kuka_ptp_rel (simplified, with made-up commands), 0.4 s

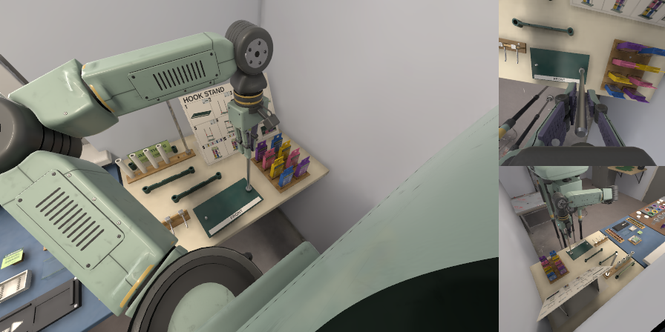R joints -28 113 68 120 59 96 72, 509 -233 251, 0 0 -100, 17 -98 0, 18. Torso joints 617. Base. Camera 220 -42 591, 53 -35 -77, -56 -83 0

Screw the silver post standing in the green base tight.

PTP_REL {A1 0.10, A2 -0.87, A3 -0.31, A4 0.16, A5 0.55, A6 0.56, A7 -44.99}
SET_torso({t1 1.3})
